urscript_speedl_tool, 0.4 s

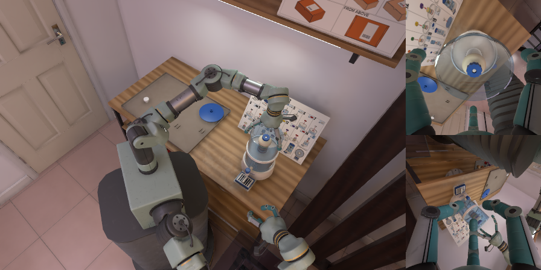R 193 970 334, -28 64 71, -23 -77 60, 40, tips 0 -28 147, 24 14 147, -24 14 147. L 279 971 712, 0 100 0, 42 0 -91, 142, tips 0 94 139, 81 -47 139, -81 -47 139. Base. Camera 1268, -1 81 59, 100 2 0

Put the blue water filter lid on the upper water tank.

speedl(in_tool([0.000, 0.000, 0.000, 0.00, 0.00, 0.00]), a=5) # right
rq_move(183) # right
set_thumb([0.000, 0.000, 0.000]) # right
set_index([0.000, 0.000, 0.000]) # right
set_middle([0.000, 0.000, 0.000]) # right
speedl(in_tool([-0.028, -0.201, -0.057, 0.00, 0.00, -0.57]), a=5) # left
rq_move(0) # left
set_thumb([0.000, 0.000, 0.000]) # left
set_index([0.000, 0.000, 0.000]) # left
set_middle([0.000, 0.000, 0.000]) # left
set_base([0.000, 0.000, 0.000])
